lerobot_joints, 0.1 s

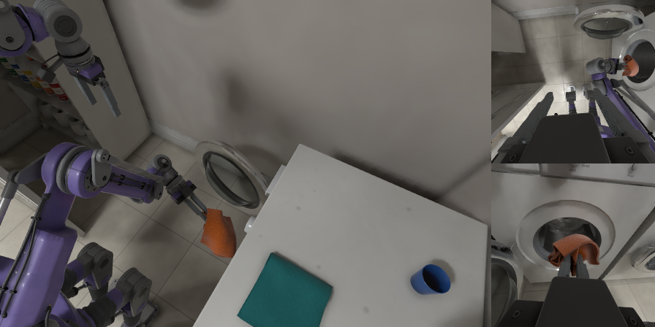R joints -13 54 147 -59 103 109, 412 -262 627, -13 -87 -48, -99 14 1, 9. L joints -16 7 78 -3 80 16, 425 51 984, 0 0 -100, 0 -100 0, 80. Torso joints 188. Camera 123 -547 1527, 51 26 -82, 49 -87 3
{"right_j1.pos": -12.7, "right_j2.pos": 53.5, "right_j3.pos": 146.6, "right_j4.pos": -59.4, "right_j5.pos": 103.1, "right_j6.pos": 109.4, "right_grip.pos": 12, "left_j1.pos": -16.2, "left_j2.pos": 6.6, "left_j3.pos": 77.5, "left_j4.pos": -3.0, "left_j5.pos": 79.8, "left_j6.pos": 16.4, "left_grip.pos": 100, "t1.pos": 187.7}

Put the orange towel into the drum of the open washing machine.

{"right_j1.pos": -12.7, "right_j2.pos": 52.9, "right_j3.pos": 145.6, "right_j4.pos": -59.5, "right_j5.pos": 103.1, "right_j6.pos": 109.9, "right_grip.pos": 7, "left_j1.pos": -16.2, "left_j2.pos": 6.4, "left_j3.pos": 76.5, "left_j4.pos": -3.1, "left_j5.pos": 79.4, "left_j6.pos": 16.4, "left_grip.pos": 100, "t1.pos": 165.3}
